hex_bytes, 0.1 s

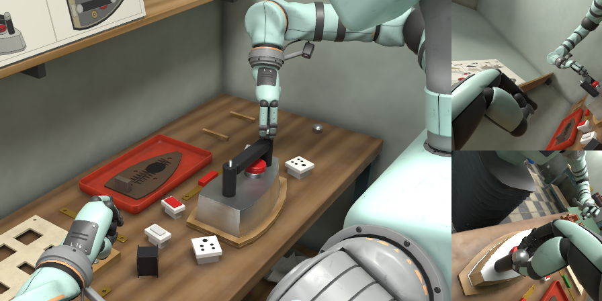R 91 512 1000, 1 100 1, -13 1 -99, 16, tips 12 25 104, 20 53 105, 5 54 105. L -134 484 665, 18 53 83, -11 85 -51, 0, tips 18 -37 67, 15 -39 104, 5 -37 62. Base. Camera 650, 1 49 87, 100 -3 0

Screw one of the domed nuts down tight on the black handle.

8008008007E07FD88BFC1800800800800800800800800800800800800800800800FFF800800800800800800800800800800800800
